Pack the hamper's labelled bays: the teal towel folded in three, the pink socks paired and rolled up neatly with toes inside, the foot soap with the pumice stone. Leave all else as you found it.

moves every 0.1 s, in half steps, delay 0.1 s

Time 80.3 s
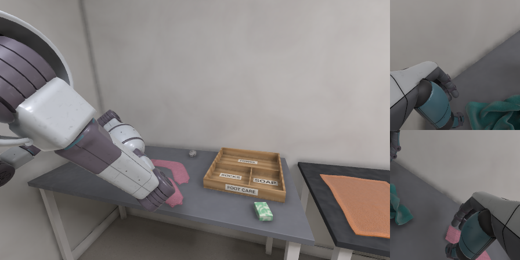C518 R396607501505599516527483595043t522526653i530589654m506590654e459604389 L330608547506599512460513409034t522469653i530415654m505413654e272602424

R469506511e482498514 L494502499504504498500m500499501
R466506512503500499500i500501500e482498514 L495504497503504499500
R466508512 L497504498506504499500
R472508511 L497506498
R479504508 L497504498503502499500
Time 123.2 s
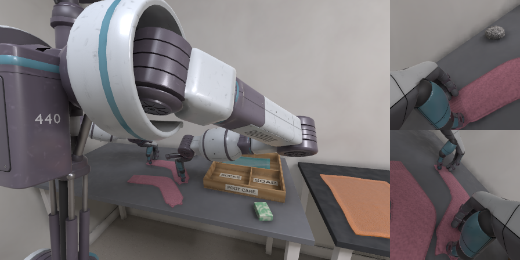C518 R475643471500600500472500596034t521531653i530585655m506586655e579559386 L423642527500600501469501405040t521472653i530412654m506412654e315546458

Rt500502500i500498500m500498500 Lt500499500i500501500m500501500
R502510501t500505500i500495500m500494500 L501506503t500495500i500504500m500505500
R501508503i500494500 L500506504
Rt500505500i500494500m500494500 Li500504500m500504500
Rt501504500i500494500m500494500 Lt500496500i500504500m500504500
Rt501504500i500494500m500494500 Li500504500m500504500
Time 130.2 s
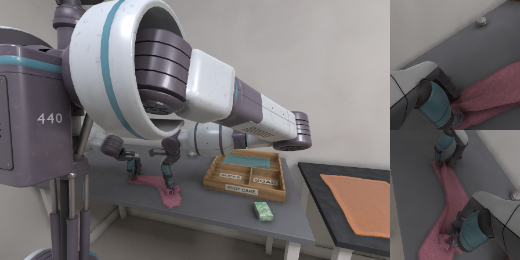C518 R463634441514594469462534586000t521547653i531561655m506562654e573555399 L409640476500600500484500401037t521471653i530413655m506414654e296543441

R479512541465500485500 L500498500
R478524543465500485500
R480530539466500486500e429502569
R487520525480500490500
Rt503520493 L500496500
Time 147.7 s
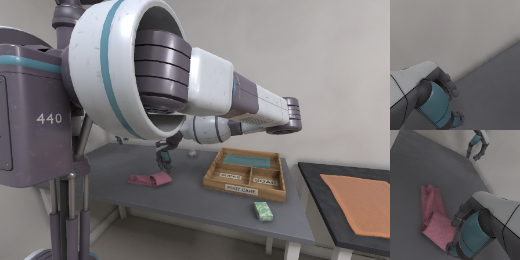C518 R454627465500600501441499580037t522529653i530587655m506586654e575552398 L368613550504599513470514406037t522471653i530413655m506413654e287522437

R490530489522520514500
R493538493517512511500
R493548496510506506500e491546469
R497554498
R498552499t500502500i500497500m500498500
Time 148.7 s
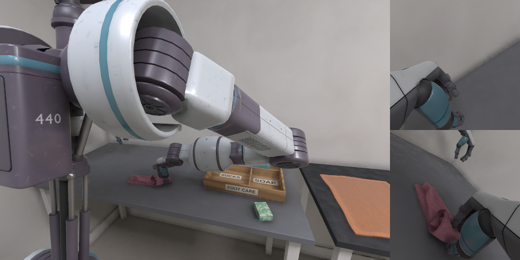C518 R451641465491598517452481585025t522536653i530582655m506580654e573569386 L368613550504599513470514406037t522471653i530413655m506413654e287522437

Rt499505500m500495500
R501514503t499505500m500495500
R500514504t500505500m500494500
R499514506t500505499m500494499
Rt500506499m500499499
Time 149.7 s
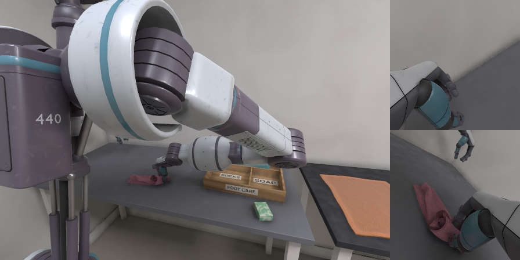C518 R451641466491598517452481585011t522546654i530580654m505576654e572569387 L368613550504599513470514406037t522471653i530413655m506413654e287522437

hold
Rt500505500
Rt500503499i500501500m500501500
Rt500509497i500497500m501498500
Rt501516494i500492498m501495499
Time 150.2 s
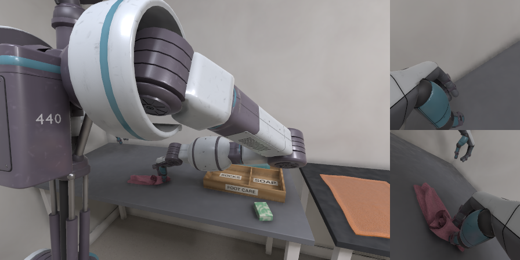C518 R451641466491598517452481585007t522551654i530580654m506577654e572569387 L368613550504599513470514406037t522471653i530413655m506413654e287522437

R498506503493498496500t502520492i500489497m500494498
R487484509485488490500
R475464513479478485500m500495498e483418598
R469456516477472481500
R467462515475472480500
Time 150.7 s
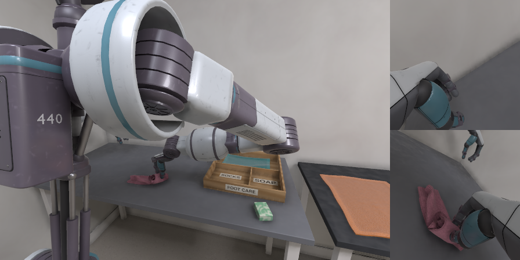C518 R447635468498600505440495580002t522554652i530579654m506575654e569556403 L368612550504599513470514406037t522471653i530413655m506413654e287522437

R469474511475472480500
R470482510478472479500
R471488512479474477500
R469492511479474477500
R469496511479472477500
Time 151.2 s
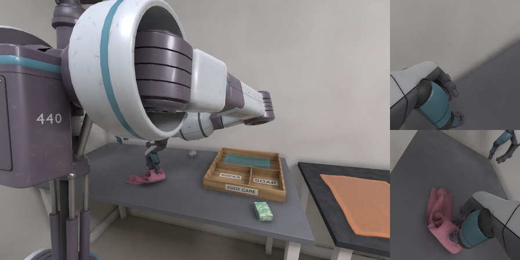C518 R440631470518598488424522562002t522554652i530579654m506575654e555539426 L368613550504599513470514406037t522471653i530413655m506413654e287522437

R469500511481472478500
R469504511483474478500
R468508510484474476500
R468514510487474475500
R466522509488474474500
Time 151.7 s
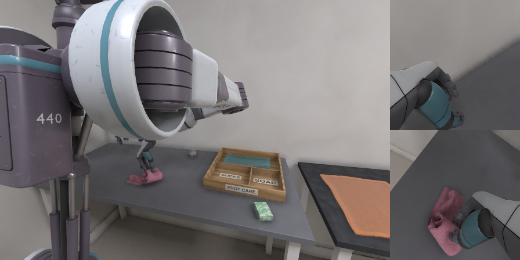C518 R433632472542589481419546537002t523554652i530579654m506575653e533533441 L368613550504599513470514406037t522471653i530413655m506413654e287522437

R469526509488474474500e401494542
R471522508490476478500t501514494i500491498m500496499
R481512504497486486500t500502498i500497499m500502500
R487504501t499484501i500505501m500509501
R491498504t499474501i500510501m500513501
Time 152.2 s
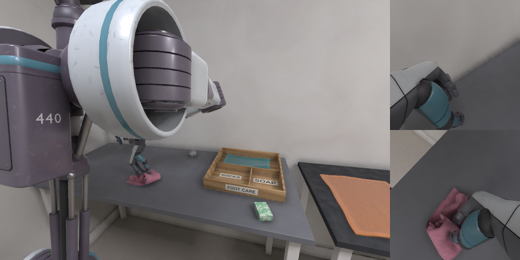C518 R427636474558580484423560521014t522546653i530581654m505581654e515532447 L368613550505599513470514406037t522471653i530413655m506413654e287522437

R486498503t499474501i500510501m500511501
R482498505t499486500
R482490505500500504500i500501500
R485466505504500517500
R493446503508500529500
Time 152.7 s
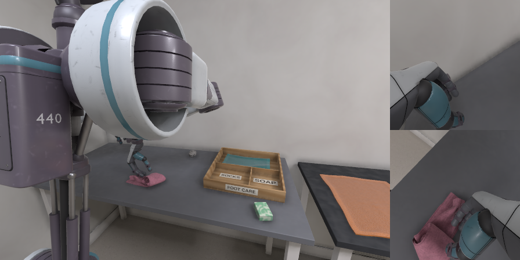C518 R423633475554583485420556522042t521527653i530589655m505589655e515532447 L368613550505599513470514406037t522471653i530413655m506413654e287522437

R507442500509500534500e587484474
R525454497511502535500t500501500
R553470495509508534500
R577486494509512534500
R594496493510514532500e636522411
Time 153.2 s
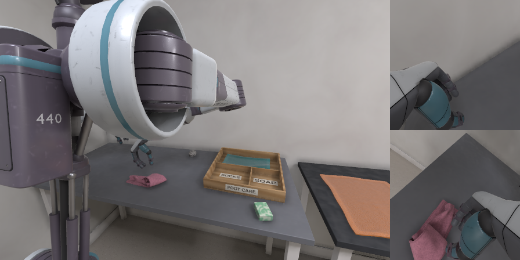C518 R431623475527596492409528530041t521527653i530588655m505589655e543532436 L368613550505599513470514406037t522471653i530413655m506413654e287522437

R588500491508512529500e616518412
R554502493504506517500
R515502498501502506500
R496502502
hold
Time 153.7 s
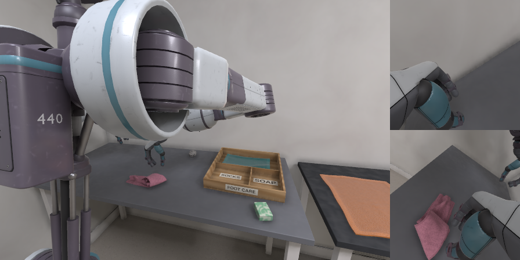C518 R442623475513599495408514536041t521527653i530588655m505589655e559534424 L368613550504599513470514406037t522471653i530413655m506413654e287522437

hold
hold
hold
hold
hold
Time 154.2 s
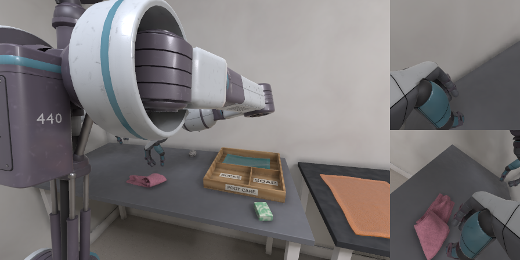C518 R442623475513599495408514536041t521527653i530588655m505589655e559534424 L368613550504599513470514406037t522471653i530413655m506413654e287522437

hold
R501502498502502501500
R504506490504512505500
R506512483508524510500
R508516476510530514500
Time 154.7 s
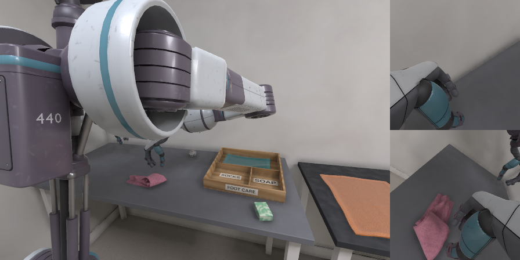C518 R442625473510599497411510544041t521527653i530588655m505589655e562537420 L368613550505599513470514406037t522471653i530413655m506413654e287522437

R508514476512530515500
R507514478512530515500
R506516480510530514500
R507518478510532514500
R507516478511532512500
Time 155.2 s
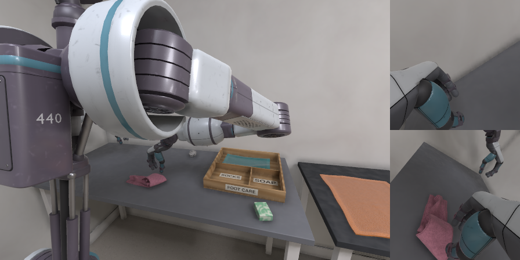C518 R444629467496600506428493569041t521527653i530588655m505589655e569554404 L368613550504599513470514406037t522471653i530413655m506413654e287522437

R506518480511530512500e510572431
R503520483511528512500e504568434
R504532486508520510500e499558445
R501544487506510506500e496546462
R501554494e492534476
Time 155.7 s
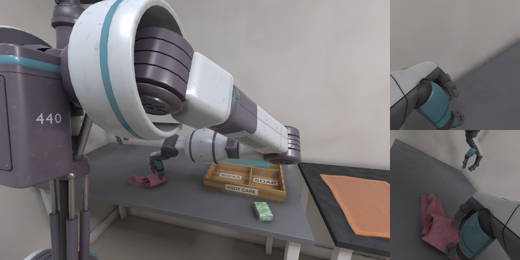C518 R444635464490599514443483580041t521527653i530588655m505589655e570570389 L368613550504599513470514406037t522471653i530413655m506413654e287522437

R501554498t500501500i500498500m500497500e489528484
R499534502t500504500i500495500m500494500e490516494
R499516502i500495500
R498510503t500504501i500495500m500494500
R498510503498502499500t500504501i500494500m500494500
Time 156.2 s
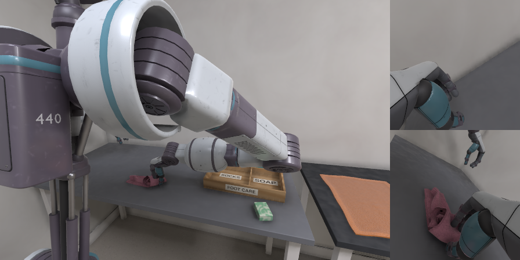C518 R444641464489598515443482580033t521531653i530585655m505583655e569573388 L368613550504599513470514406037t522471653i530413655m506413654e287522437

Rt500504500i500494500m500494500
R499512502t500506499i500494499m500494499
R501512503t500506499i500499499m500493499
R501512503t500505500
R499512502t500504500m500494500
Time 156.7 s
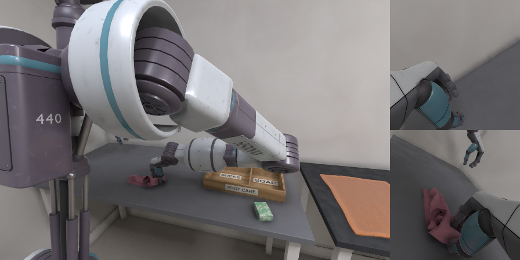C518 R443641465489598515443481580020t521538653i530582654m505575655e568574388 L368613550504599513470514406037t522471653i530413655m506413654e287522437

R498512503t500504500i500502501m500494500
Rt500505500m500494500
R500512504t500505500m501493499
Rt500505500m501498499
Rt500506500
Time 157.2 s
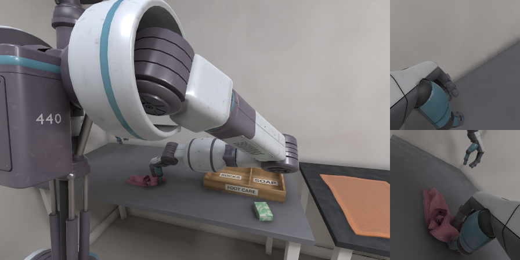C518 R443641466489598515443481580013t521542654i530580654m506570656e568574389 L368613550504599513470514406037t522471653i530413655m506413654e287522437

R500512500t500507500
Rt500507499
hold
Rt501510497i500496499m500495498
Rt501516494i500492498m500493497
Rt502521492i499489497m500491496
hold
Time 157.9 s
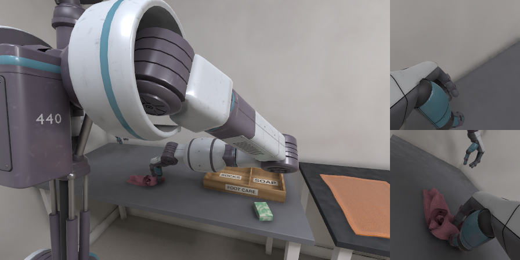C518 R443641466489598515443481580005t521550653i530579654m505571655e567574389 L368613550504599513470514406037t522471653i530413655m506413654e287522437

hold
R487482506489492491500
R471454512480484483500
R459444519474480477500e464410626
R456452517474478477500e451410623
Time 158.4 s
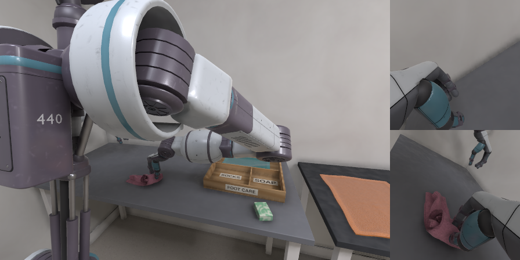C518 R439635467497600504435495576004t521550653i529578653m505571655e564564404 L368613550504599513470514406037t522471653i530413655m506413654e287522437

R457464516475478475500
R459478512475478475500
R458484514476478473500
R458490514476478473500
R457498516476478473500
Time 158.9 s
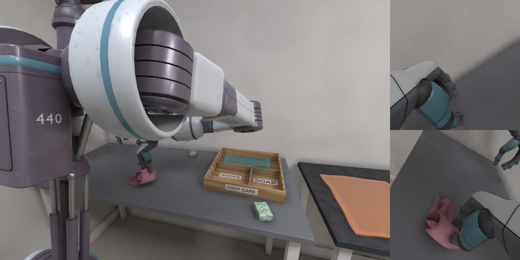C518 R428629471524596484423528558004t522550653i529577653m505571655e545548429 L368613550504599513470514406037t522471653i530413655m506413654e287522437

R455506515478478475500
R455514515481478474500
R457522513482478472500
R458530511483478471500
R458532511486480473500t501517494m501493497e385494537
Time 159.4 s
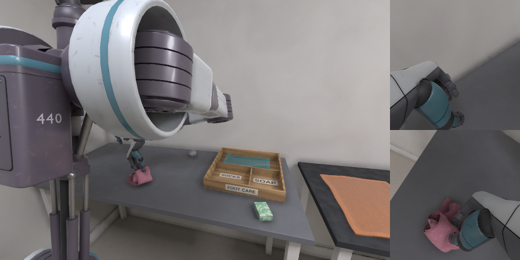C518 R419633473548585476424553537003t523550653i529577653m505570655e518544443 L368613550504599513470514406037t522471653i530413655m506413654e287522437

R470522510492488483500t500508496i500497499m501499498
R484508507t499490500i501506501m501511500
R492500502t498478500i501512501m500516500e491510499
R488496504502500501500t499476501i501512501m500518500e490518496
R484498507t499484500m500511500e487522494
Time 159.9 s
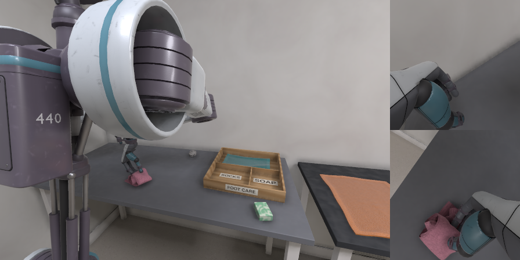C518 R414635475555580476427560531035t521531653i530588654m506586654e506545446 L368613550504599513470514406037t522471653i530413655m506413654e287522437

R483494508502498501500t500495500i500502500m500504500e492520495
R485470505506498513500
R492448502512500526500
R506440501515502533500
R525450494514502535500
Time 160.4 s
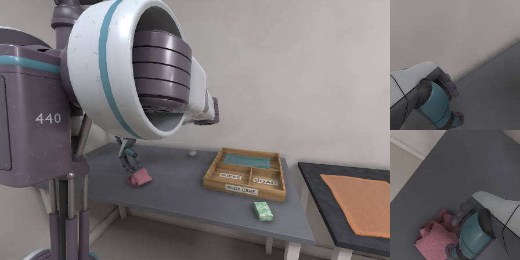C518 R410626477543589482418546535043t521526653i530590654m506590654e515547443 L368613550505599513470514406037t522471653i530413655m506413654e287522437

R558472487514502535500
R590490481513502532500e647516427
R608502475512502529500e652518409
R606502474511502528500e636518403
R568504481507502519500e585514433
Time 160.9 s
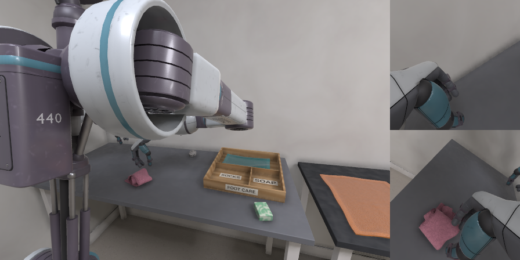C518 R433623472514599494410515540043t521526653i530590654m506590654e550551424 L368613550504599513470514406037t522471653i530413655m506413654e287522437

R526504493
hold
hold
hold
hold
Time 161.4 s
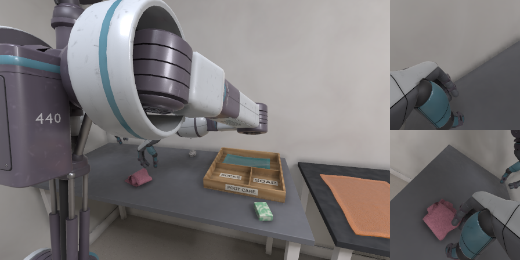C518 R433623472513599495410514541043t521526653i530590654m506590654e554551421 L368613550505599513470514406037t522471653i530413655m506413654e287522437

hold
hold
hold
R492510495505510508500t500497500i500502500m500503500
R483518489511522516500
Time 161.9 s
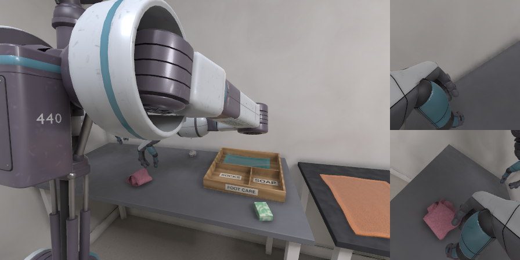C518 R433624472511599496411512543044t521526653i530590654m506591654e555553420 L368613550505599513470514406037t522471653i530413655m506413654e287522437

R480524483514528523500t500498500
R480522483516528524500
R483524482517528522500
R483528485515528521500
R484538488513522517500
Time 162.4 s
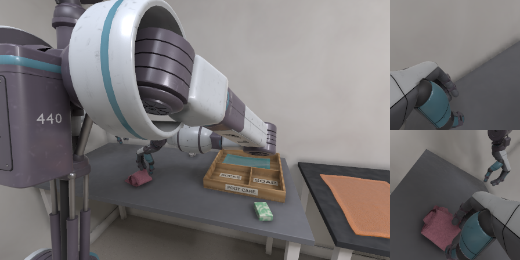C518 R427630468492599507424489564048t521524653i530592654m506593654e558572403 L368613550504599513470514406037t522471653i530413655m506413654e287522437

R488548490508514510500
R493556496
R497556498503502502500t500502500i500499500m500499500
R499538502502500501500t500505500i500496500m500496500
R499518502t500505500m500496500
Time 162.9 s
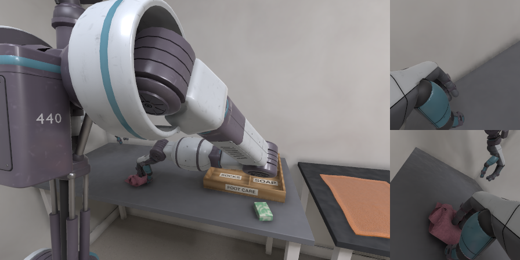C518 R425641468487598513429482568045t521526653i530591654m506591654e555582395 L368613550504599513470514406037t522471653i530413655m506413654e287522437

Rt500504500i500496500m500496500
R499514502t500504500m500496500
Ri500501500m500496500
R499516502t500503500m500496500
R501516503t500504500m500495500
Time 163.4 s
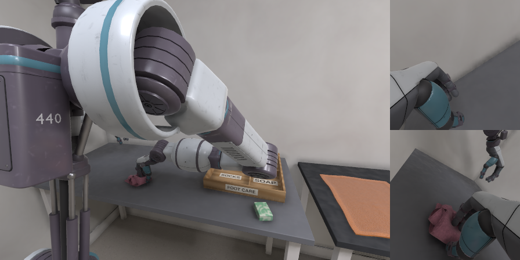C518 R424641468486598513429481568036t521531653i530589654m506586654e555583395 L368613550504599513470514406037t522471653i530413655m506413654e287522437

R501514503i500503501m500495500
R501514503t500504500m500495500
R499516502t500504500m500495500
R498516503m500495500
Rt500504500m500494500 L499500502
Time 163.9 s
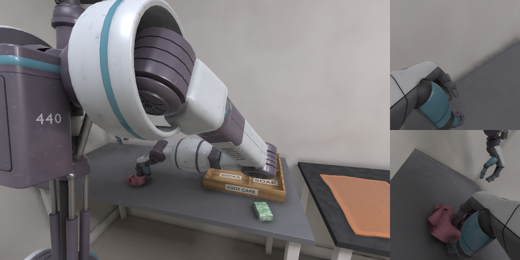C518 R424641469486598513429481568027t521536653i530588653m506580655e554583395 L368613550504599513470514406037t522471653i530413655m506413654e287522437

R499516502t500504500m500494500
R499516502t500504500m500499499e496496510
Rt500504500
Rt500504500
Rt500505500
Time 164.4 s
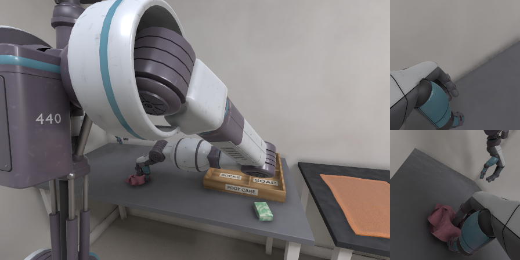C518 R423641469486598513429481568022t521541654i530588653m506579654e554582396 L368613550504599513470514406037t522471653i530413655m506413654e287522437

Rt500505499m500500501
Rt500505499
Rt500505500
hold
Rt500504500
Rt500506499m500500499
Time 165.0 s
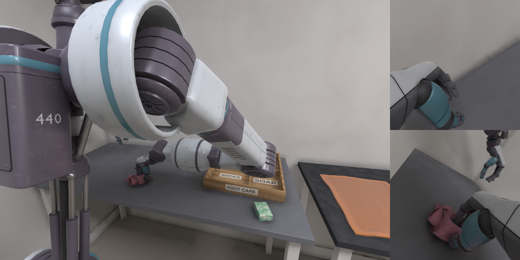C518 R423641469486598513429481568017t521546654i530588653m506580655e554582396 L368613550504599513470514406037t522471653i530413655m506413654e287522437

R499514502t500506499
R491494506492498490500t500506499
R480468513485496483500
R467452519481496478500t500506500m500500501
R461448521479496477500t501505498i500497500m500499500
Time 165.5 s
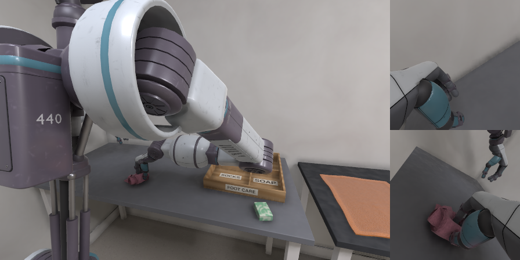C518 R421637470493599507427490568014t521552653i530591654m506581654e549577407 L368613550504599513470514406037t522471653i530413655m506413654e287522437

R461460518478494475500t501512496i500492499m500496499
R463474517476494473500t502517493i500488498m500493498
R462486519476494473500i500490498m500493498e421450585
R461490521476494473500t502514494i500492498
R460494522479492473500
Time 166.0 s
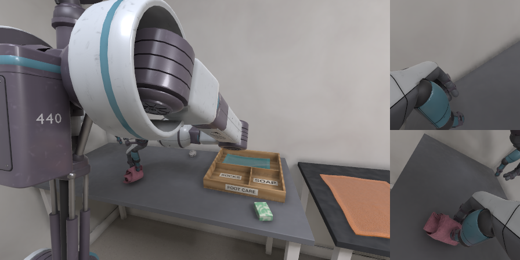C518 R412629475515598488425520563003t522558652i530585654m505579654e530564429 L368613550504599513470514406037t522471653i530413655m506413654e287522437

R459502519479494473500
R459512519479494473500
R459520519479494473500
R459528519479494473500
R459532519481494474500m501494498
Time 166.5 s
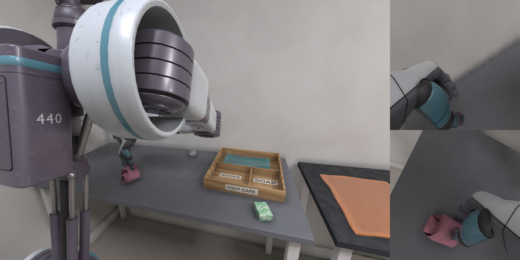C518 R403631479540587471430549552003t522558651i530584653m505579654e503558441 L368613550504599513470514406037t522471653i530413655m506413654e287522437

R472522515487496483500t500500499i499501501m501502500e415504508
R483510508495498492500t499468505i500519503m500521502
R492502505t499442503i500533502m500539501
R491498506t500447501i500531499
R487496509t500464497i500519498m500522498
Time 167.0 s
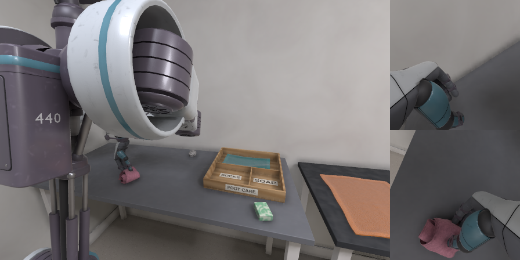C518 R398635482550579465435561546084t522509656i530613656m506613656e490558442 L368613550504599513470514406037t522471653i530413655m506413654e287522437

R484496511i500511498
R485480509506500509500i500508499
R491458506515500521500
R502446501521500527500i500501500
R509448496520500529500i500498500
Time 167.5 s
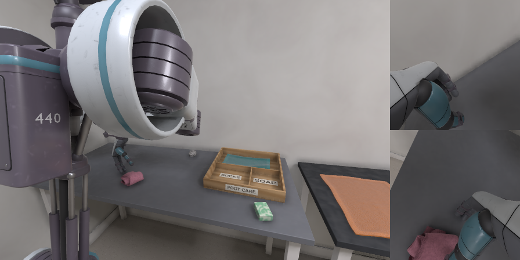C518 R394629484542586471429551550110t521493653i530626654m505622655e496558442 L368613550505599513470514406037t522471653i530413655m506413654e287522437

R524466484520500529500
R539484472520500529500i500499500e612524464
R553500460518500528500
R559504459518500528500
R545504469512500519500
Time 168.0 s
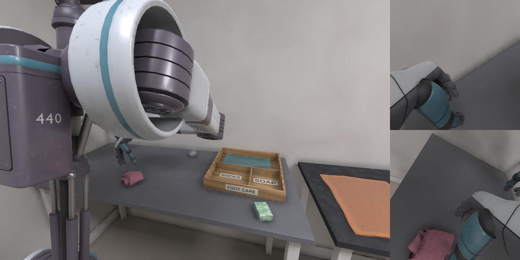C518 R403623478516598490419518556109t521493653i530623654m505622655e525564432 L368613550505599513470514406037t522471653i530413655m506413654e287522437

R518504486504500509500
hold
hold
R499502502
hold
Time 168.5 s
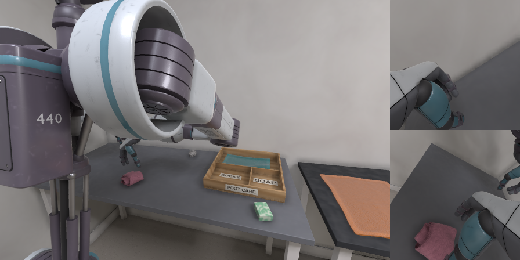C518 R405623477511599492419514557109t521493653i530623655m505622655e529566429 L368613550505599513470514406037t522471653i530413655m506413654e287522437

hold
R503498499
hold
R500500500
hold
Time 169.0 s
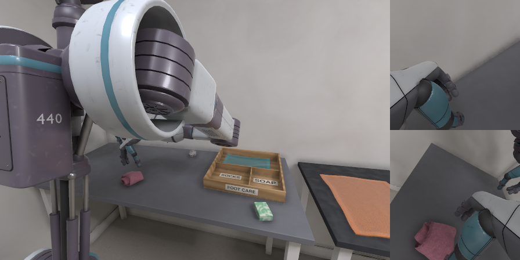C518 R406623477511599492419514557109t521493653i530623655m505622655e529566429 L368613550504599513470514406037t522471653i530413655m506413654e287522437

hold
R502506485506494509500t500497500i500503500m500504500
R504512472513490517500t500495499i500504500m500506500
R506526468513490517500t500496499i500503500
R504536479509492513500
